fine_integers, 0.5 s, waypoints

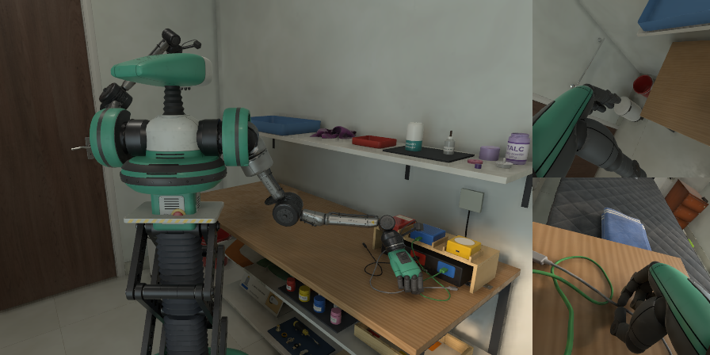R -137 -754 4, 2 -16 -99, -98 -19 1, 0, tips 17 36 107, 19 53 108, 6 43 74, -10 40 66, -21 39 60. L 484 77 625, 0 0 -100, -100 0 0, 96, tips 15 12 123, 21 -106 124, 4 -106 125, -13 -107 122, -28 -104 102. Base. Camera -1097 -319 636, 97 2 -26, 2 -100 -1
-13655,-75382,416,23293,-19249,1795,0,1742,3628,10675,1912,5267,10843,649,4310,7388,-956,4010,6588,-2114,3915,5951,48424,7699,62524,22201,-22200,-57,9600,1505,1201,12308,2108,-10567,12423,399,-10621,12529,-1253,-10690,12154,-2813,-10438,10221,0,0,0

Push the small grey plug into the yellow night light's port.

-13660,-75394,1152,23291,-19249,1796,26,1851,4254,10430,2059,4541,10472,649,4310,7187,-956,4010,6388,-2114,3915,5751,48423,7702,62523,22200,-22199,-57,9600,1505,1202,12308,2108,-10567,12423,399,-10621,12530,-1253,-10690,12154,-2813,-10438,10221,-1,2,-1
